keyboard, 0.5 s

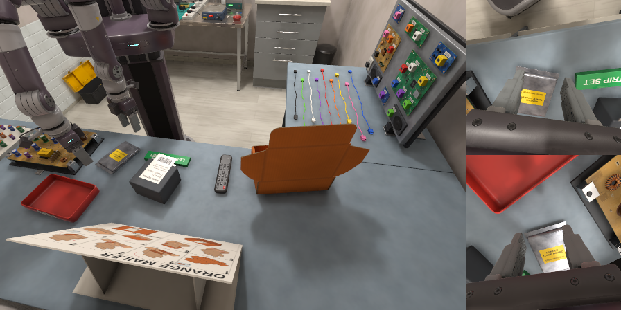R -526 557 493, 2 100 1, -78 1 63, 55. L -411 559 657, -2 100 -6, 87 -1 -50, 55. Base. Camera 659, -1 75 66, 100 2 0

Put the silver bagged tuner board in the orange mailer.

R> d3 f10 s3 i1 q5 L> a2 f10 w3 i1 e1
